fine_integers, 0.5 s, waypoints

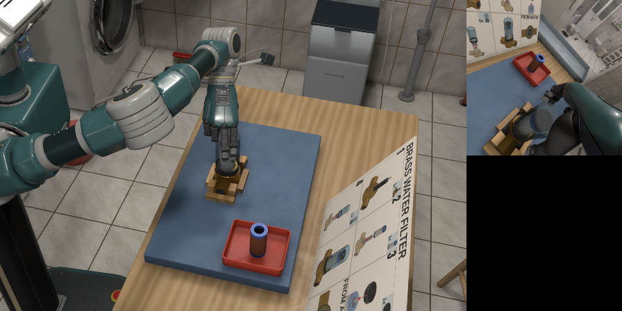R 491 93 159, 0 1 -100, 17 -99 -1, 79, tips 15 0 124, 24 94 125, 7 94 125, -10 40 66, -22 39 60. Camera 628 -849 1061, -9 70 -70, 99 15 1
49063,9350,15891,-31240,-2684,32,7928,1482,-24,12411,2408,9414,12539,653,9396,12506,-1003,3984,6570,-2157,3879,5970

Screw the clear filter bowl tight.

47956,8685,22423,-30630,-6742,21,7928,1452,-31,12442,2408,9486,12537,662,9435,12508,-1007,3990,6591,-2087,3887,5912
